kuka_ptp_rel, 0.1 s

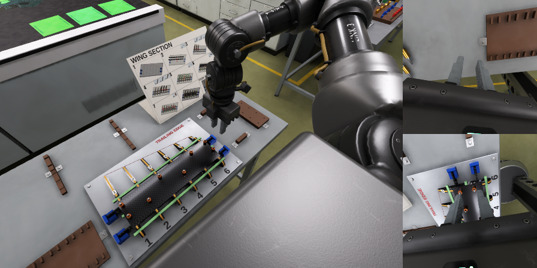R joints 108 55 -119 130 -73 -1 68, 396 -354 1017, 0 0 -100, -100 -6 0, 28. L joints 96 72 -111 123 -76 -7 -57, 371 449 973, 0 0 -100, -29 -96 0, 26. Torso joints 827. Base. Camera 108 -47 1516, 48 -39 -79, -63 -78 0

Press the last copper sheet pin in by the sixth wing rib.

END
